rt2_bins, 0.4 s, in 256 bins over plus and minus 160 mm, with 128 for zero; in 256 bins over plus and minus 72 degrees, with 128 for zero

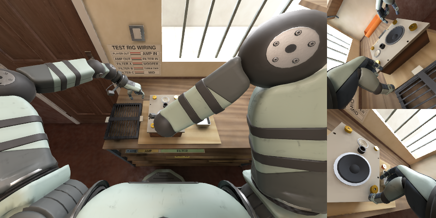R 385 -64 156, 0 1 -100, 85 -53 -1, 32, tips 12 8 105, 13 70 105, 5 37 62, -8 34 55. L 541 154 155, 0 1 -100, -13 99 1, 32, tips 13 -9 105, 13 -70 105, 5 -36 62, -9 -34 55. Base. Head 0 55. Camera 126 2 636, 57 0 -82, 0 -100 0

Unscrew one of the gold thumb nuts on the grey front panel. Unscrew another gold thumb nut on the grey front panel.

0 125 120 123 128 128 126 154 128 128 128 128 128 128 128 128 128 128 128 128 150 65 126 127 128 74 155 128 128 128 128 128 128 128 128 128 128 128 128 128 128 128 128 128
